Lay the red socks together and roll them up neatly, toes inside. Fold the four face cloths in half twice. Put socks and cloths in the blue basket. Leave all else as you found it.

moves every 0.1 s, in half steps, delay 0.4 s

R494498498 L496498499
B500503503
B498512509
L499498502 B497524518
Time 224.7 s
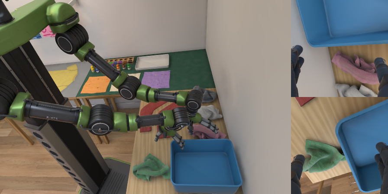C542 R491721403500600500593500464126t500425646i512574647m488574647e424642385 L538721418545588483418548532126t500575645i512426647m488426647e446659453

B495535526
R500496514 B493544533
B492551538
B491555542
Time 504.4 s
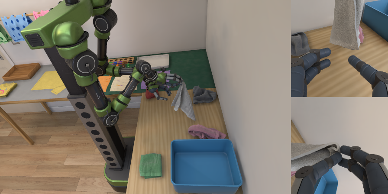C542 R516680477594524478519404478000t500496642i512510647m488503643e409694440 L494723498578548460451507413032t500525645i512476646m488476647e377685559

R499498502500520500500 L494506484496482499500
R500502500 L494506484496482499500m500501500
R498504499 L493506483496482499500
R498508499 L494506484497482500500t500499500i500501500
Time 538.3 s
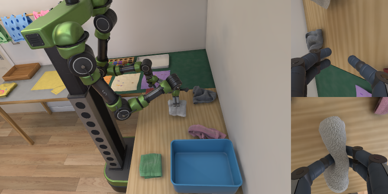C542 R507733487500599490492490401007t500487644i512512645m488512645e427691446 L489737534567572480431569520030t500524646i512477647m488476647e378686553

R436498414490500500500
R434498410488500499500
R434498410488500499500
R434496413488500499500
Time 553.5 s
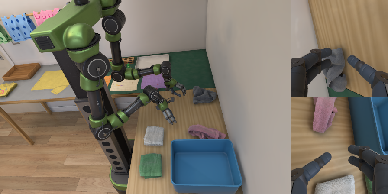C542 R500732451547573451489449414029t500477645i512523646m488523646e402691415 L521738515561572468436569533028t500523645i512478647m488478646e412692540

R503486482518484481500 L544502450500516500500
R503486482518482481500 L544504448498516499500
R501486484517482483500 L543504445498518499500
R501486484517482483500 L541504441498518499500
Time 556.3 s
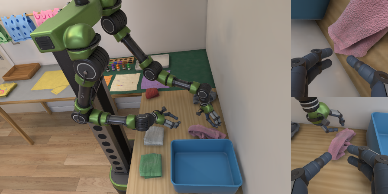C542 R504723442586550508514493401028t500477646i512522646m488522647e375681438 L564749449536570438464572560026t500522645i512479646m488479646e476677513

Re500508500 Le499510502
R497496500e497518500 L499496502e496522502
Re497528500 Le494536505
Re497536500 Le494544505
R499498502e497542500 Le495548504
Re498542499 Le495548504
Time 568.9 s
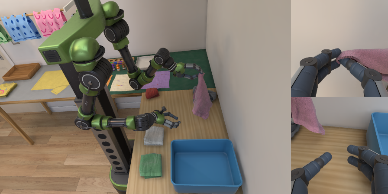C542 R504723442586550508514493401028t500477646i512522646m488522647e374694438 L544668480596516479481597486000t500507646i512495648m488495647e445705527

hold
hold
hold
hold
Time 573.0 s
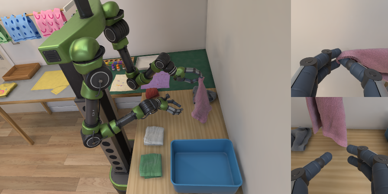C542 R511725469586550503505496400027t500478646i512522647m488522647e387699410 L544676479596515479481597486000t500507646i512495648m488495647e440707530

R521506539 L497512500
R523506538503504500500i500499500 L497510500
R525506534m500499500
R525506534502504501500t500501500
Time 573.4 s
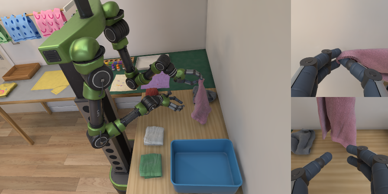C542 R515726477587550500502497400026t500478646i512521647m488521647e395702410 L544679480596516479481597486000t500507646i512495648m488495647e438707532

R527506531
R525508530502502501500i500499500
R528510527503502500500m500499500
R527508524503504500500
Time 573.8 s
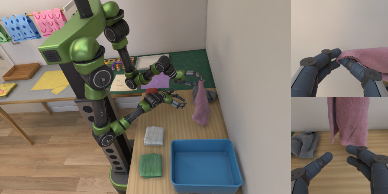C542 R519727484587550499500498400024t500479646i512520647m488520647e402704413 L544681479596516479481597486000t500507646i512495648m488495647e437707532

R519506515
hold
R500500503
hold
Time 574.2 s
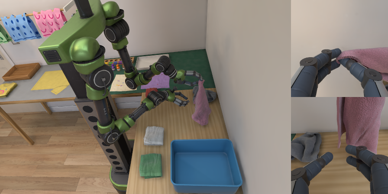C542 R524729489586550498498499400023t500479646i512519647m488519646e408706417 L544681480596516479481597486000t500507646i512495648m488495647e437707532

hold
hold
hold
hold
R505500503
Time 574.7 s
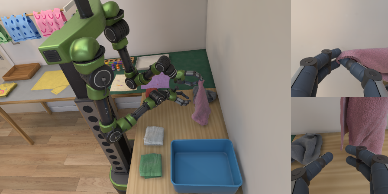C542 R526729490586550498497500400022t500479646i512519647m488519646e411707420 L544681480596516479481597486000t500507646i512495648m488495647e437707533

R513504506
R517506507
R519508508
R517508507
R518508505
R517508504
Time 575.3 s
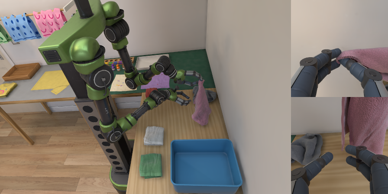C542 R527730491587550498497500400022t500479646i512519647m488519646e412707420 L544681480596516479481597486000t500507646i512495648m488495647e437707533

R518508503
R516508501
R517508500
R517508500
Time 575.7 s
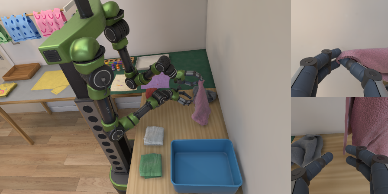C542 R531731492587550498497500400022t500479646i512519647m488519646e414707423 L544681480596516479481597486000t500507646i512495648m488495647e437707532

R517510500
R514510500
R514508500
R510506500
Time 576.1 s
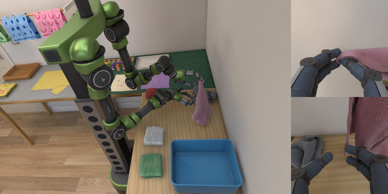C542 R534733492586550498497500400022t500479646i512519647m488519646e416707424 L544681480596516479481597486000t500507646i512495648m488495647e437707533

hold
hold
hold
hold
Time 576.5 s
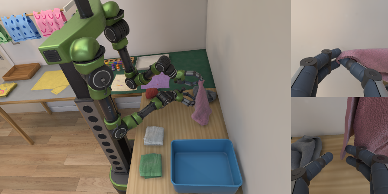C542 R537735492587550498497500400022t500479646i512519647m488519646e418707426 L544681480596516479481597486000t500507646i512495648m488495647e437707533

hold
hold
hold
hold
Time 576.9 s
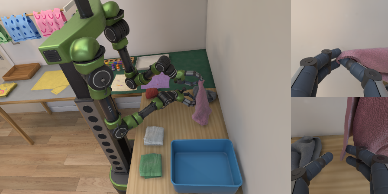C542 R538735492587550498497500400022t500479646i512519647m488519646e419707426 L544681480596516479481597486000t500507646i512495648m488495647e437707533

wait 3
R498500499499504494500t500501500i500499500m500499500
R500502500498506489500m500501500
R501502498499508484500t500505498i500496498m500497499
R501502498499508484500t500503500i500497500m500497500
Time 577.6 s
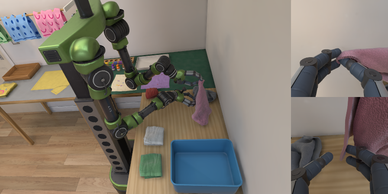C542 R538735492586550498497500400022t500479646i512519647m488519646e419707426 L544681480596516479481597486000t500507646i512495648m488495647e437707533

R501502498499510484500t500504499i500496499m500497499
R500502500500510486500t500501501i500498501m500498501
R500500500499508487500t500502500i500499500m500499500
R500500500500506490500t500506498i500496499m500495499
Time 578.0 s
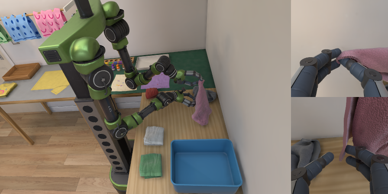C542 R539736492590544493493499400017t500483645i512516646m488517646e419707426 L544681480596516479481597486000t500507646i512495648m488495647e437707533

R500500497500506490500t500504500i500496500m500495500
R499500494499506492500t500503501
R499500494499506492500t500502502i500497501m500497501
R498500496500504493500t500504500i500496500m500496500
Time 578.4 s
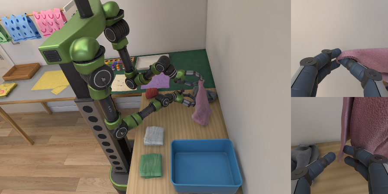C542 R539736491592537489488499401013t500485645i512515646m488516646e419707426 L544681480596516479481597486000t500507646i512495648m488495647e437707533

Rt500505500i500495500m500495500
R498500499500502497500t500506500i500495500m500495500
Rt500505500i500495500m500495500
Rt500507499i500494499m500494499
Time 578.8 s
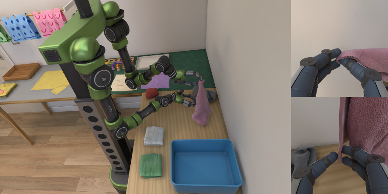C542 R540736491593532485485500401005t500489646i512511647m488511647e419707426 L544681480596516479481597486000t500507646i512495648m488495647e437707533

Rt500502499i500492499m500493499
Rt500505498i500495498m500496499
Rt500512495i500491496m500492497
Rt500519491i500487493m500488494
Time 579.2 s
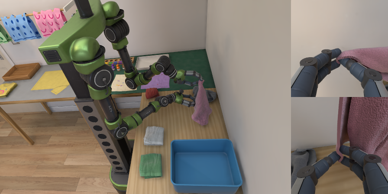C542 R540736490594531484484500401000t500492647i512508648m488508648e419707426 L544681480596516479481597486000t500507646i512495648m488495647e437707533

Rt500521489i500484492m500485492
hold
Rm500486493
hold
hold
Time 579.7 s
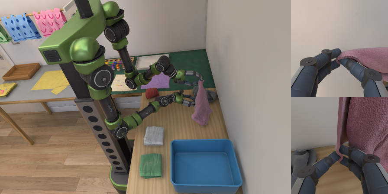C542 R540736490594531484483500401000t500492647i512507648m488506648e419707426 L544681480596516479481597486000t500507646i512495648m488495647e437707533

R487498494496498499500 L497496505504504498500
R476496488491496499500 L496496509509506494500
R469494481488494499500 L495494514515508493500
R469492478486494500500 L494492515517508493500
R468492476484492499500 L496492517517508493500
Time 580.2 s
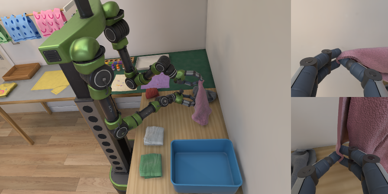C542 R540736490594531484483500401000t500493647i512507648m488505647e419707426 L544681480596516479481597486000t500507646i512495648m488495647e437707533

R469490474482492497500 L495492518518510491500
R469490471481492499500 L493494520521510490500
R470488469481492499500 L493494520524510490500
R472486471478490500500 L493494520524512490500
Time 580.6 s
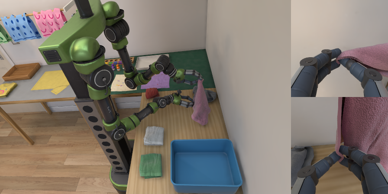C542 R535735488594530485486494401000t500493647i512507648m488505647e415707423 L544680481596514476484599494000t500507646i512495648m488495647e436707534

R474484467478490500500 L494494523525512488500
R475482466477490498500 L492496521525514488500
R476482464477490498500 L492498521526514487500
R479480464475490497500 L491498523528514488500
